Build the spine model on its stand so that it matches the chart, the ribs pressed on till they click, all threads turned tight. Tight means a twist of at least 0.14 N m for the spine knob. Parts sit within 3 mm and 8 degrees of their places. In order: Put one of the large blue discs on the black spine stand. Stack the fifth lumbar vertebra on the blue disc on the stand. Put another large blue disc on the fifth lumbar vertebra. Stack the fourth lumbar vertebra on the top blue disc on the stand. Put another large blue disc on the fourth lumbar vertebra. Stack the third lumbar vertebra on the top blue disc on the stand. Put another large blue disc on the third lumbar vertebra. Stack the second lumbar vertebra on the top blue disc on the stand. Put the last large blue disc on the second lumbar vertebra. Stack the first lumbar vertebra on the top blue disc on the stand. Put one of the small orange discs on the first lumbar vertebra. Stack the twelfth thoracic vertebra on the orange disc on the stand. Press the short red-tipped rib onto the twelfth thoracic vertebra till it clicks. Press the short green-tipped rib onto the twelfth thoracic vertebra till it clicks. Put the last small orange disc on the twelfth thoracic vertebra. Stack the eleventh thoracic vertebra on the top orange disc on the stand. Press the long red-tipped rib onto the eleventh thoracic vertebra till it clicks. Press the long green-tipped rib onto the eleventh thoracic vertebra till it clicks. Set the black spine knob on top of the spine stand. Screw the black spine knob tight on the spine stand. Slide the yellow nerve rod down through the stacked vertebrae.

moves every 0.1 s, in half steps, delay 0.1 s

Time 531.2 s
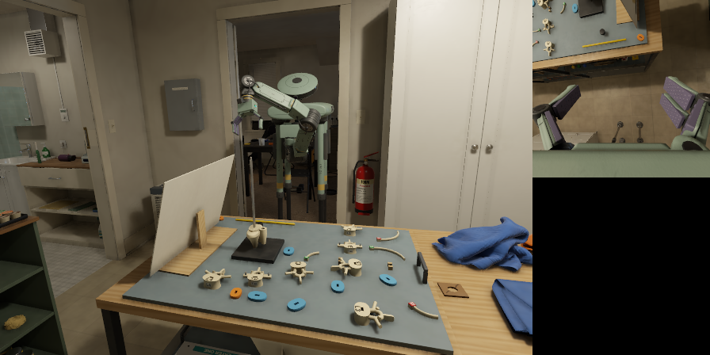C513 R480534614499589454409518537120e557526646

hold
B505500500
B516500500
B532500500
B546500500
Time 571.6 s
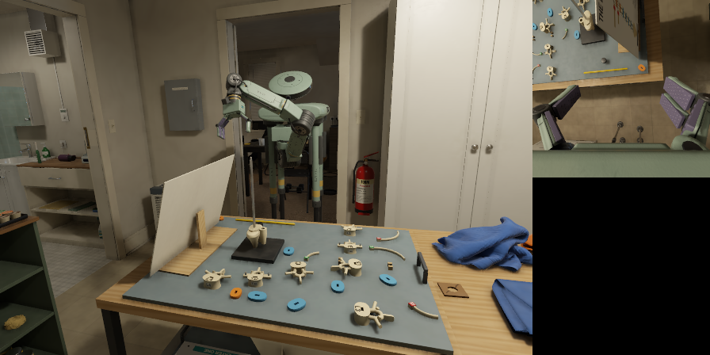C513 R467534578500589454408518536120e544526611

B478500500
B462500500
B450500500
B442500500
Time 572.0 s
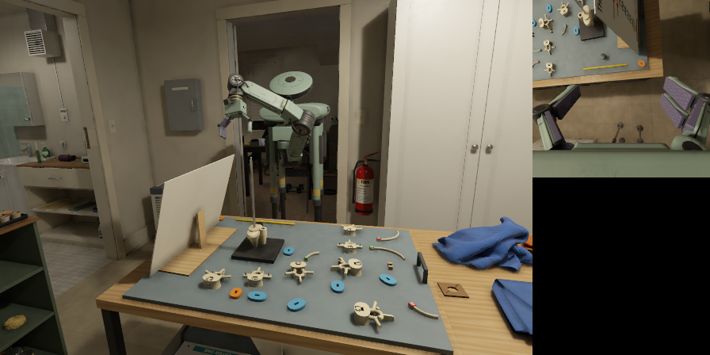C513 R469534585500589455408518536120e546526618

B441500501
B446500501
B455500500
B468500500
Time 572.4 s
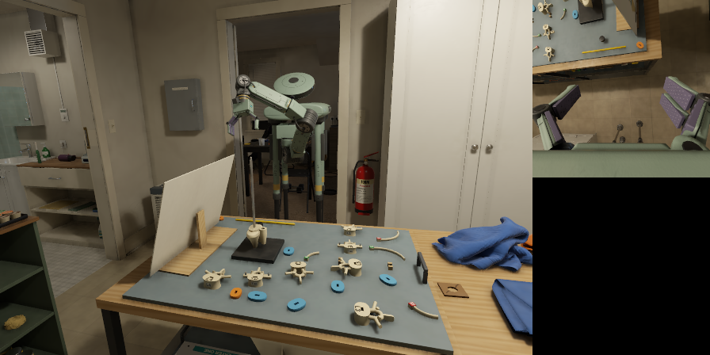C513 R477534611500589454408518535120e554526645

B484500500
hold
hold
hold
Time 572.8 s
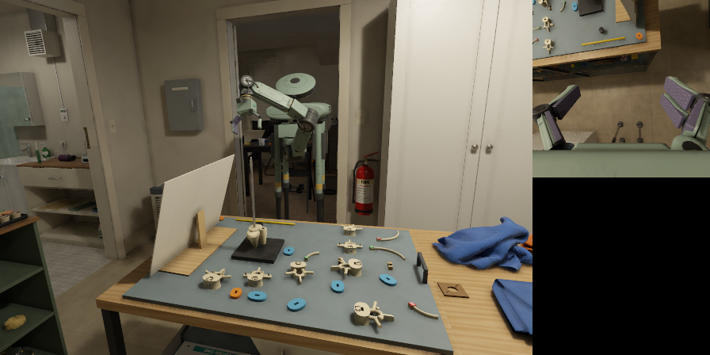C513 R478534616500589454408518536120e556526649

hold
hold
hold
B500500500
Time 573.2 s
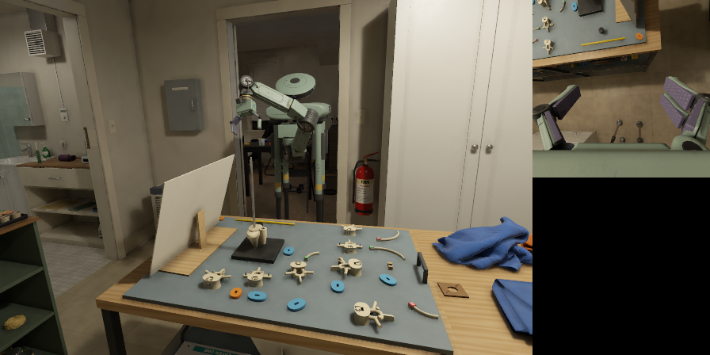C513 R478534616500589454408518536120e555526649

B506500500
B519500500
B536500500
B549500499
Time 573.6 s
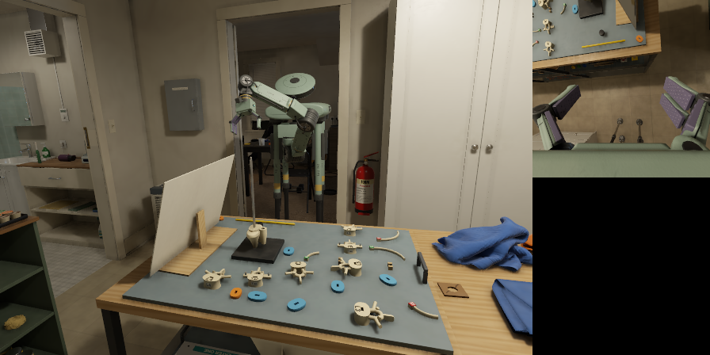C513 R477533612499589454408518536120e555526646

B557500499
B559499499
B556499500
B547500500
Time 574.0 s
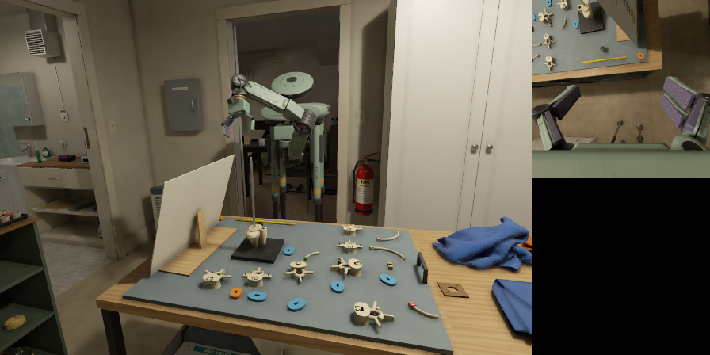C513 R469534586499589454408518536120e546526619

B534500500
B518500500
hold
hold
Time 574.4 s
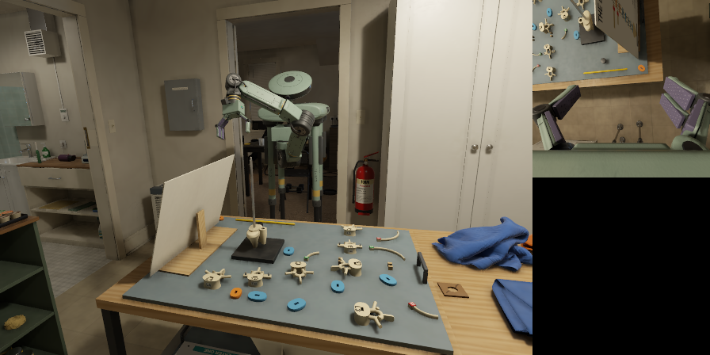C513 R466534577500589455408518536120e544526610

hold
hold
hold
hold
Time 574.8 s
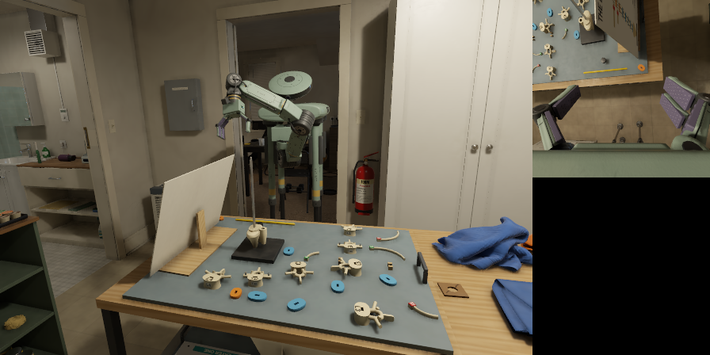C513 R467534578499589454408518536120e544526611

hold
B495500500
B484500500
B468500500
B454500501
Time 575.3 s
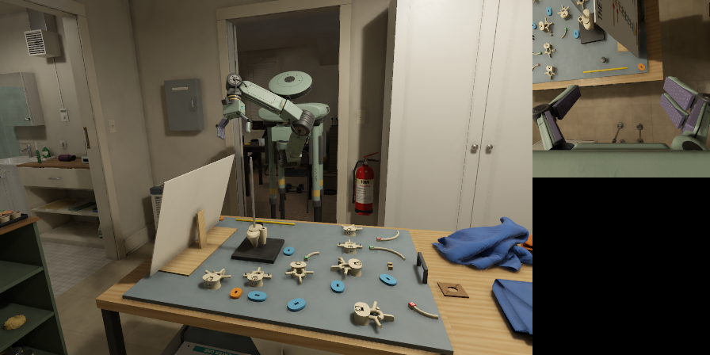C513 R467535581500589455408518536120e546526616

B444500501
B441500501
B442500500
B451500500
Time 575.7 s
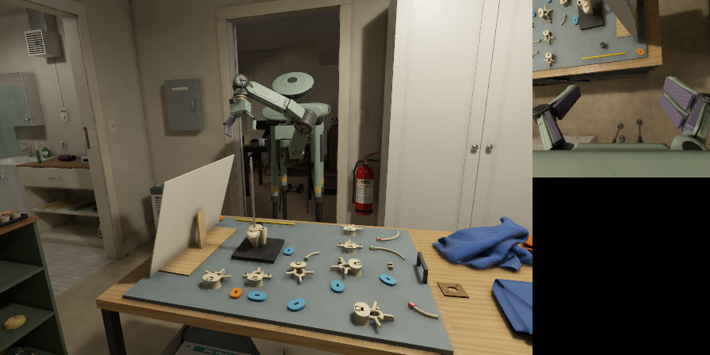C513 R473534600500589454408518536120e551526633

B463500500
B478500500
hold
hold
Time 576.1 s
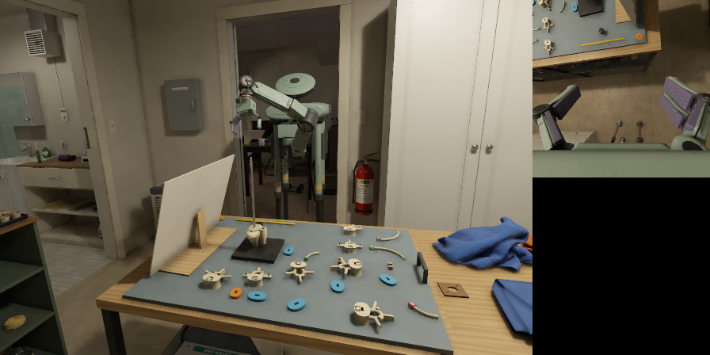C513 R478534617499589454408518535120e555526650

hold
hold
hold
hold
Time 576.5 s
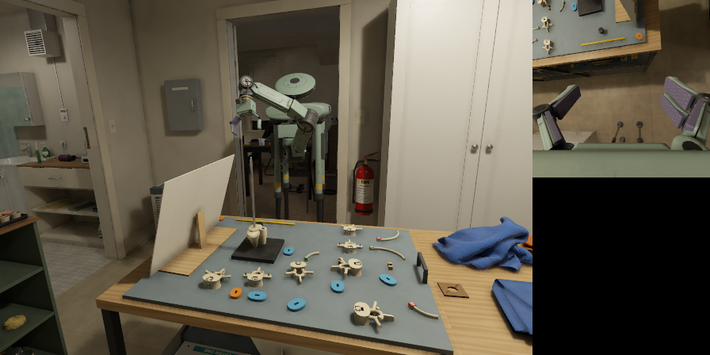C513 R478534616500589454408518536120e555526649

hold
B503500500
B514500500
B529500500
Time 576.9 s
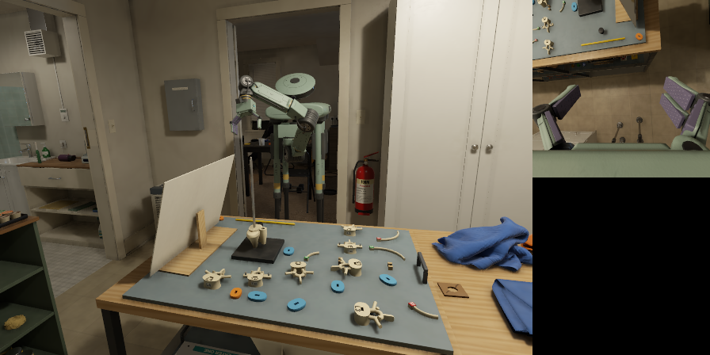C513 R478534616500589454408518536120e555526649

B544500500
B555499499
B559499499
B557499499
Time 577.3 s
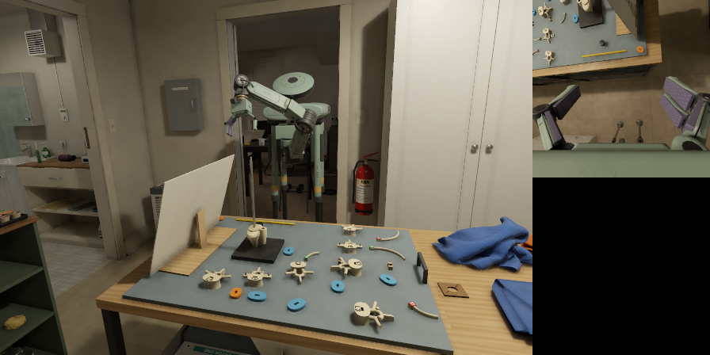C513 R472534597499589454408518536120e551526633

B551500500
B539500500
B525500500
hold
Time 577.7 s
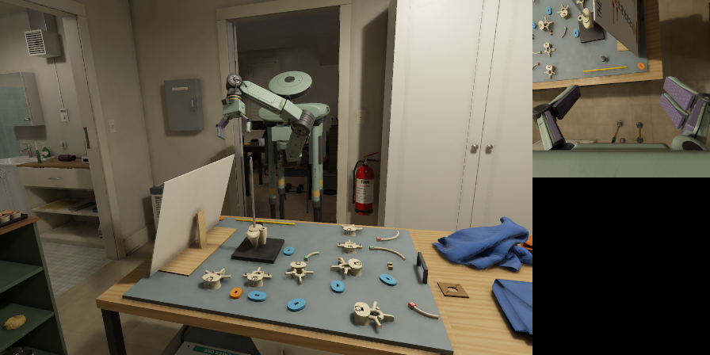C513 R466534578500589455408518536120e544526613

hold
hold
hold
hold
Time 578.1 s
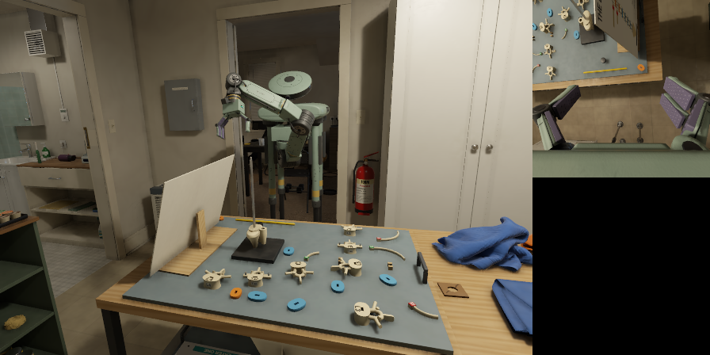C513 R466534578499589454408518536120e544526611

hold
hold
R514498486499490504500
R530496468499476507500
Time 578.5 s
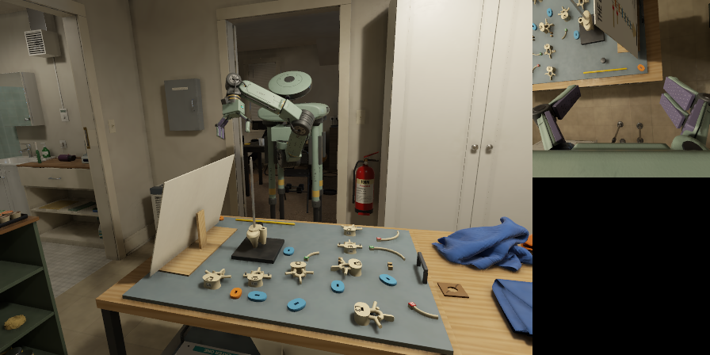C513 R467534577500589454407517534120e544526611

R551492446497462511500
R564488434494452514500
R572486425491444517500e527504504
R571486427491444517500e521506501
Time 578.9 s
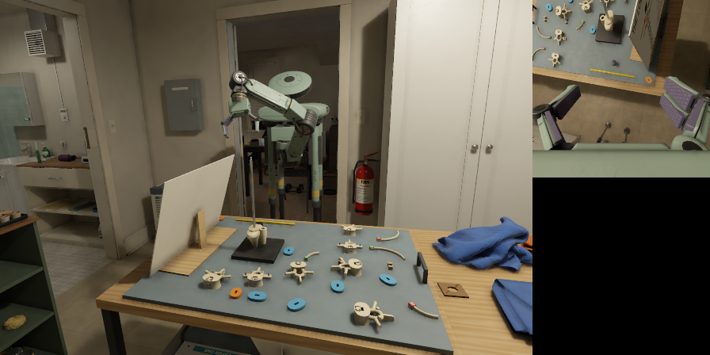C513 R477532566505588452401510507120e548526612

R570488428489444517500e516504501
R571486427487442516500e513502501
R568484432486444517500e506502500
R565482432486444517500
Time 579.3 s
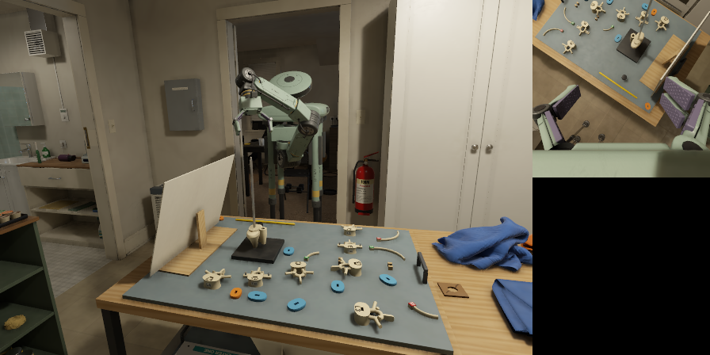C513 R494529549516585450408494461120e552527612

R564484434484444515500
R562486435483446517500e494502494
R561488437480446517500
R558490437480448517500
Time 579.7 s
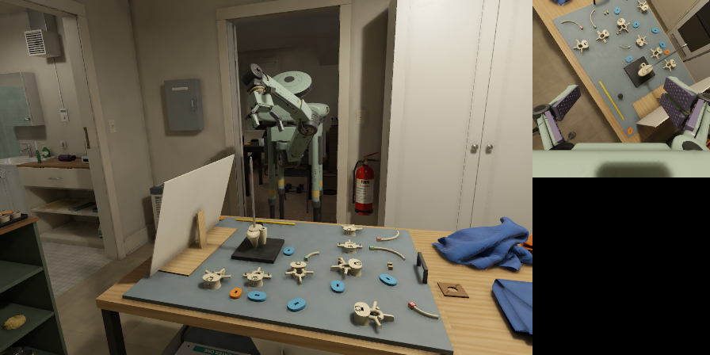C513 R505526537524583449428480433120e551527612

R544490451483460514500
R531492466486472511500
R516496482491486506500
hold
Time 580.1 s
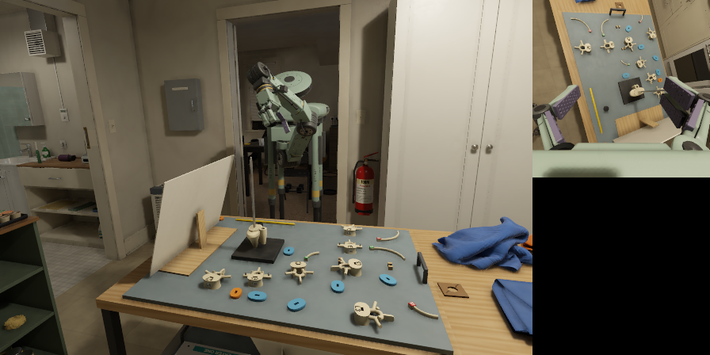C513 R514524528530580448451466420120e549527611

R499500499499500499500
hold
R497500500
R484502499501510496500
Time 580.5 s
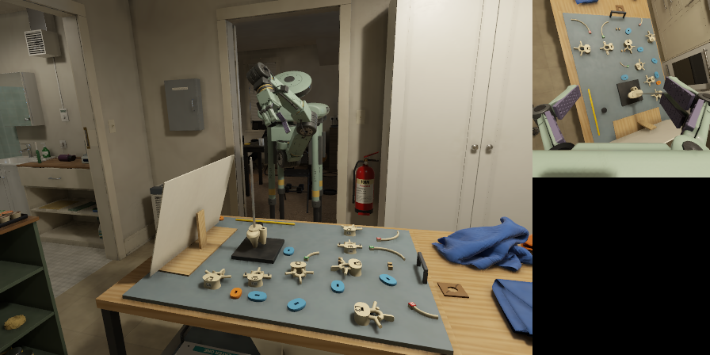C513 R514524528530580448451466420120e549527611

R465506496503522492500
R441510494504536487500
R424514491506546483500
R418516491506552477500
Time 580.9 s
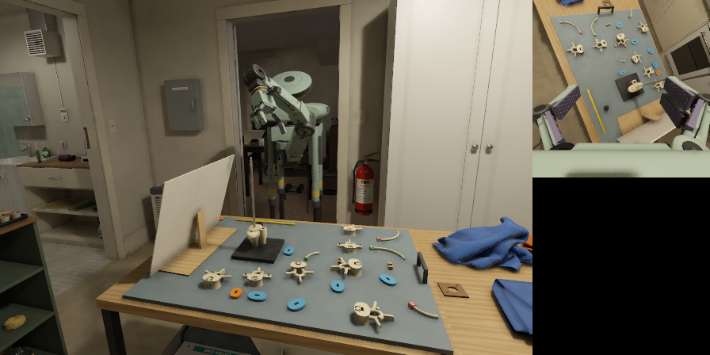C513 R506526527526579444435471429120e547528610

R418518491506554475500
R421520491506554472500
R425522493506552472500
R426524494504552470500
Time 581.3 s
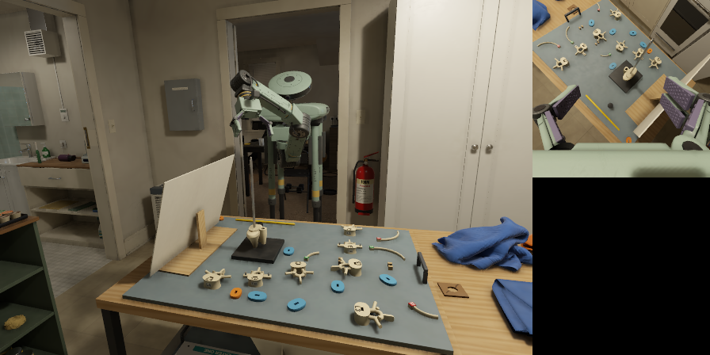C513 R487530525518577439408492462120e539529608

R429526497504552467500
R432528497504552467500
R435530497506550466500e468520487
R438532497507550465500e463532480
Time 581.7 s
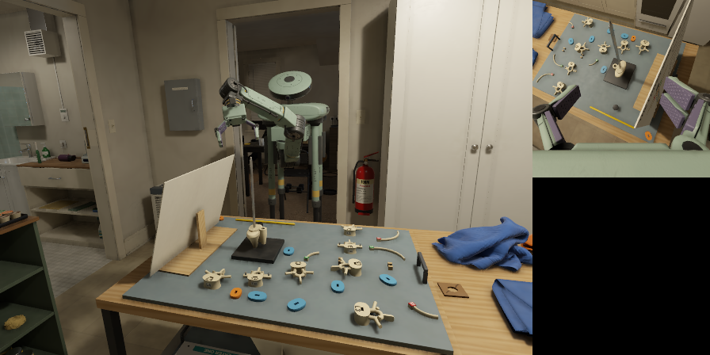C513 R475535524514576436401513494120e534531607

R441534500506548463500e465528484
R443536500506548463500e469518491
R445536501506550460500e469512494
R445536501507550459500
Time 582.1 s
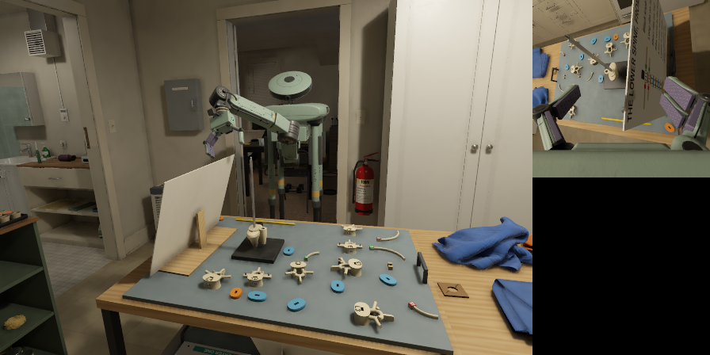C513 R461543524512575435415541533120e525536604

R449538503507548462500
R452540503509548460500
R452540503509548460500
R452542503510548459500
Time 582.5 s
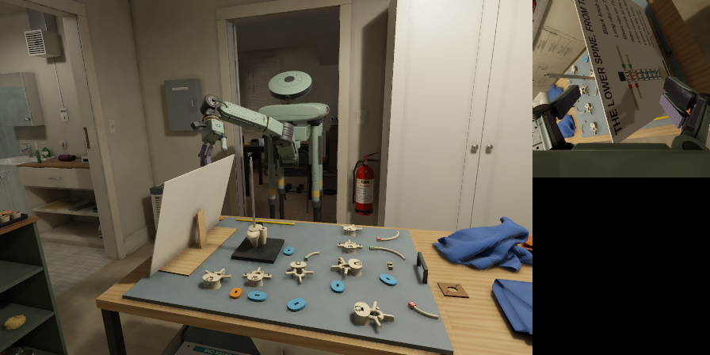C513 R451551525511576436446559560120e518539603

R453542504510548459500
R460540505510546459500
R463540506509546460500
R470534504509536469500
